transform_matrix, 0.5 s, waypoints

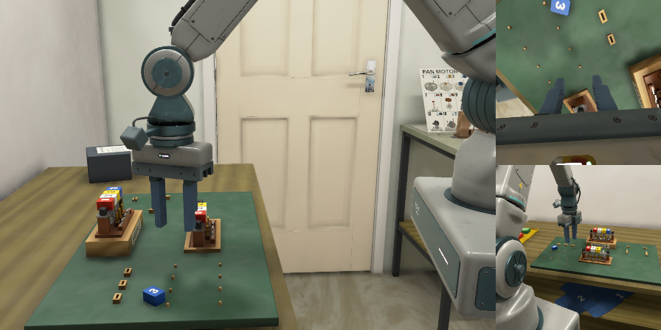R 561 122 93, 0 0 -100, 98 -19 0, 38. Base. Camera 347 778 354, 15 -96 -25, -99 -15 0
matrix: 0.189 0.982 0.003 0.561 0.982 -0.189 -0.002 0.122 -0.002 0.003 -1.000 0.093; gripper: 0.038
base: 0.000 0.000 0.000

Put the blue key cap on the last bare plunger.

matrix: 0.476 0.880 -0.001 0.563 0.880 -0.476 0.004 0.214 0.003 -0.002 -1.000 0.067
